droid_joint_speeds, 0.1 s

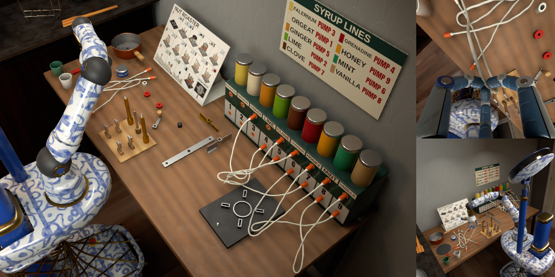R joints -1 42 73 90 140 -79 -36, 377 351 182, 0 0 -100, 43 -90 0, 6, tips 0 -12 133, 10 5 133, -9 5 133. Torso joints 513. Base. Camera -15 -992 1324, 38 53 -76, 81 -59 0

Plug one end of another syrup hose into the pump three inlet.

[-0.01, 0.00, 0.00, -0.01, 0.00, -0.01, 0.00, 1.00, 0.000, 0.000, 0.000, 0.000, 0.000, 0.000, 0.000, 0.000, 0.000, 0.000, 0.000, 0.000, 0.00]
